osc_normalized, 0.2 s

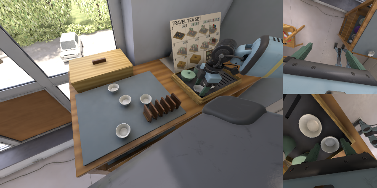R 356 -492 43, -1 0 -100, -84 55 0, 68. L 445 380 293, 0 0 -100, 0 -100 0, 110. Base. Head -30 51. Camera 193 -38 446, 55 -32 -78, -50 -87 0

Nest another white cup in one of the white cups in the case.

[0.018, 0.051, 0.125, -0.001, 0.002, -0.028, -0.38, 0.000, 0.000, 0.000, 0.000, 0.000, 0.000, -1.00, 0.000, 0.000, 0.000, 0.000, 0.000]
